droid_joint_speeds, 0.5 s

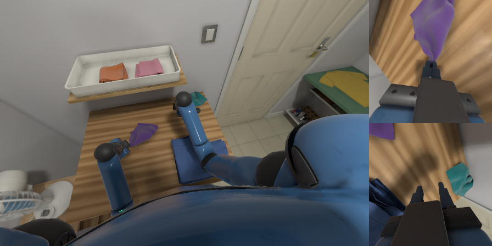R joints -14 17 113 -7 -106 -60, 571 -115 898, 43 -1 -90, 85 -33 40, 41. L joints 5 -10 134 3 -94 -68, 449 235 844, 49 -1 -87, -78 -44 -44, 4. Torso joints 592. Base. Camera 98 -18 1505, 53 -14 -84, -26 -97 0

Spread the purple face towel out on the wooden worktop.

[-0.09, 0.03, -0.05, -0.04, 0.02, -0.22, 0.57, 0.03, -0.08, 0.02, 0.01, 0.07, 0.05, 0.98, 0.000, 0.000, 0.000, 0.000]
